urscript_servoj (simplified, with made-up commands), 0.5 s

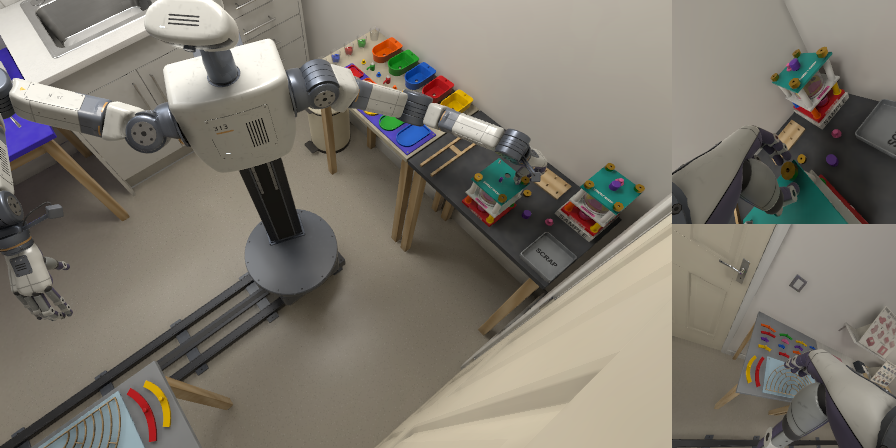R joints 41 123 -40 119 109 -46 8, 390 -488 405, 0 0 -100, 100 0 0, 96, tips 15 -12 123, 21 106 124, 4 106 125, -13 107 122, -28 104 102. L joints -3 55 31 76 17 -85 61, 354 782 166, 1 -1 -100, 4 -100 1, 32, tips 15 -23 124, 23 -70 125, 6 -71 125, -10 -40 65, -22 -39 58. Torso joints 789. Base. Camera 891 60 1276, -46 9 -88, 30 95 -6
right: servoj([0.7178, 2.1447, -0.7048, 2.0818, 1.9002, -0.8094, 0.1432])
right: rq_move(0)
right: set_thumb([0.015, -0.012, 0.123])
right: set_index([0.021, 0.106, 0.124])
right: set_middle([0.004, 0.106, 0.125])
right: set_ring([-0.013, 0.107, 0.122])
right: set_little([-0.028, 0.104, 0.102])
left: servoj([-0.0594, 0.9638, 0.5377, 1.3279, 0.2932, -1.4787, 1.0632])
left: rq_move(169)
left: set_thumb([0.015, -0.023, 0.124])
left: set_index([0.023, -0.070, 0.125])
left: set_middle([0.006, -0.071, 0.125])
left: set_ring([-0.010, -0.040, 0.065])
left: set_little([-0.022, -0.039, 0.058])
set_torso([0.789])
set_base([0.000, 0.000, 0.0000])

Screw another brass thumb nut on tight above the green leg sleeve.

right: servoj([0.7218, 2.1470, -0.7072, 2.0830, 1.9032, -0.8094, 0.1410])
left: servoj([0.3951, 0.9549, 0.2458, 1.0003, 0.0433, -1.8103, 1.5790])
left: rq_move(193)
left: set_thumb([0.015, -0.027, 0.124])
left: set_index([0.023, -0.065, 0.125])
left: set_middle([0.006, -0.064, 0.125])
left: set_ring([-0.010, -0.040, 0.066])
left: set_little([-0.021, -0.039, 0.060])
set_base([0.000, 0.000, -0.0002])
